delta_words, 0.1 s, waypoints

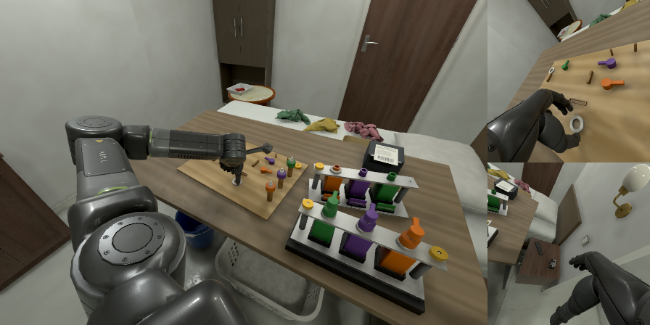R 483 207 -149, 0 100 0, 81 0 59, 96, tips 15 -12 123, 21 106 124, 4 106 125, -13 107 122, -28 104 102. L -41 503 555, 0 100 0, 18 0 -98, 44, tips 15 -17 124, 24 -76 126, 6 -77 125, -10 -40 66, -21 -39 60. Base. Head 54 37. Camera 1398, -2 62 78, 100 3 0

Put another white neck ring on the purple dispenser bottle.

R right 0t500500500 L right 2 away 1 close 1t500500500i500501500m500500500r500499499l500500500 B500500500 E497500
